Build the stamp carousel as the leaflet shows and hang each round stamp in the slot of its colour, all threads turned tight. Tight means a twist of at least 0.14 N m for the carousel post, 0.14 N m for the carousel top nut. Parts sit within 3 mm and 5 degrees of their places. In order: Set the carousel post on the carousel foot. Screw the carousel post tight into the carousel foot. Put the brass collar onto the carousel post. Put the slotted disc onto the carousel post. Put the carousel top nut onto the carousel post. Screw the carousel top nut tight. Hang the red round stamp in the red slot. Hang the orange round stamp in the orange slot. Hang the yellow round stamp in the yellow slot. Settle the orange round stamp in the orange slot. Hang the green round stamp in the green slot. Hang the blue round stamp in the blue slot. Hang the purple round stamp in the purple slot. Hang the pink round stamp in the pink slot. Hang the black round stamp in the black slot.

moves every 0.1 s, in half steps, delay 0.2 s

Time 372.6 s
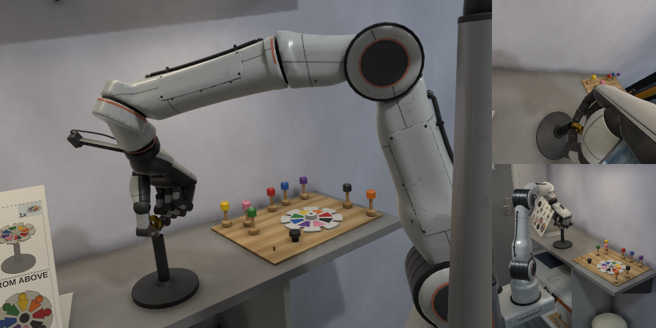C515 R447585444491598484527518595006t524546654i526581653m509564589r486561579l468560572e548506398

R503502503504500500500t500510495i500499501
R503504503507500499500i500500501
R503502503507500499500t500508497
R505502504508500497500t500507497
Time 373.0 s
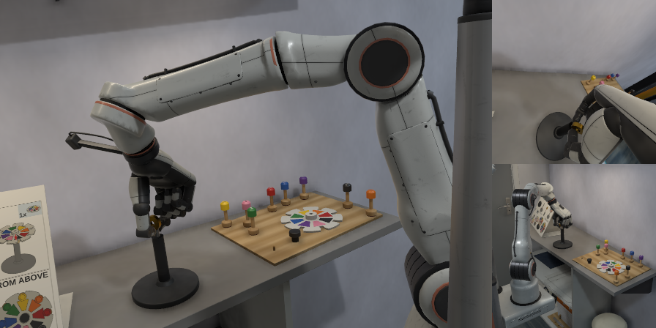C515 R447585444492599487527514595005t524546654i526582654m509564589r486561579l468560572e548506398

R505502504508500497500
R504502506507500499500t500506498
R504500506507500499500i500500501
hold
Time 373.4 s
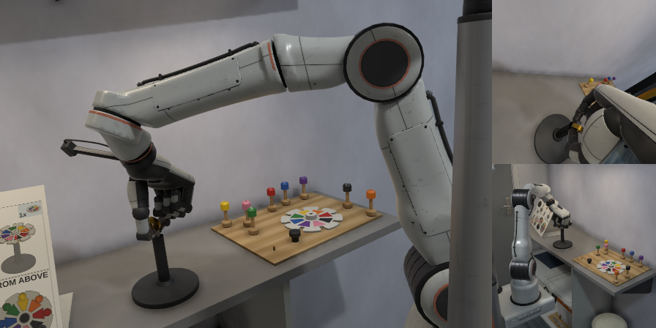C515 R447586444494600494527508596005t524547654i526582655m509564589r486561579l468560572e548506397

R503498503t502505499i500500499
Ri500500499
hold
Rt500505498
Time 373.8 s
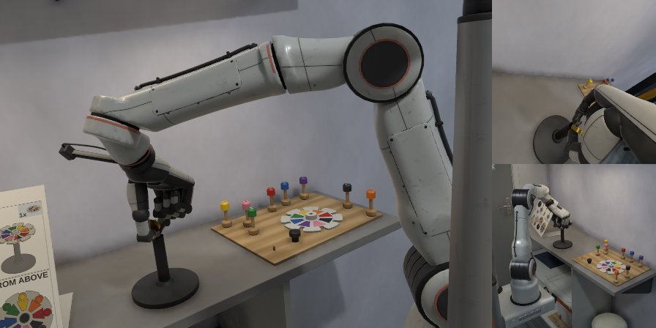C515 R447586444494600496527506596006t525546655i526582654m509564589r486561579l468560572e547506397

hold
hold
R504496506493502501500
R504494506486502503500
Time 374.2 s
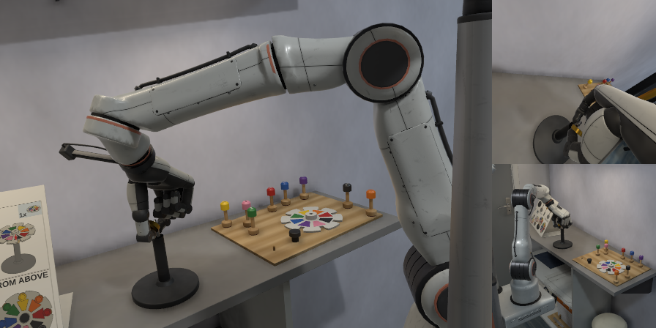C515 R447586444494600495527506596006t525546654i526582654m509564589r486561579l468560572e547506397

R504494506485500504500
R504494506485500504500
R504494506483500504500
R503494508485500504500
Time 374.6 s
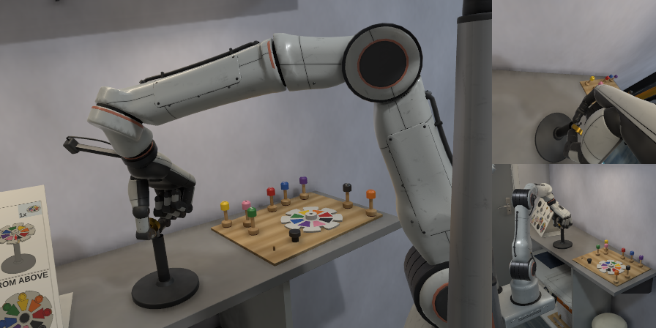C515 R447585444492598484527518595006t524546655i526582654m509564589r486561579l468560572e548506398

R504494506492500503500
hold
hold
hold
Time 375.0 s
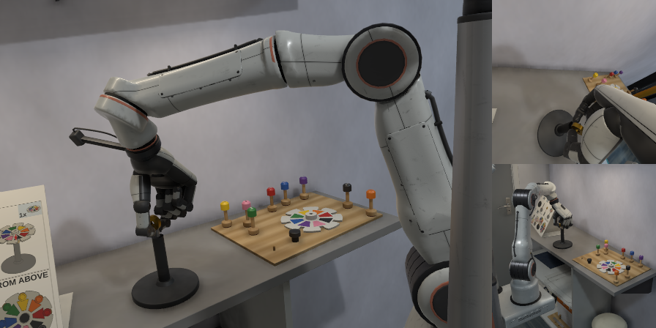C515 R447585444491597479527523594007t524546655i526582654m509564589r486561579l468560572e548506399

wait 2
R504496506495500498500
R504496506490498493500t501505498i500501500
R504496506489498491500
R502494505489498491500t500505498m500500501
